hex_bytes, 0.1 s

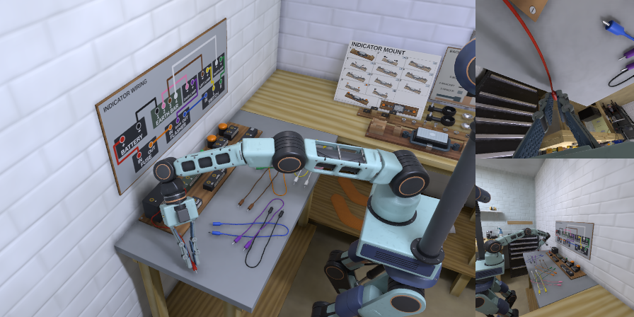R -135 961 700, 24 82 -52, 89 2 45, 11. Base. Camera 1009, 0 63 77, 100 0 0

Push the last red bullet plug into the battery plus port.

7B97F373C8048DA7BEFF6800800800
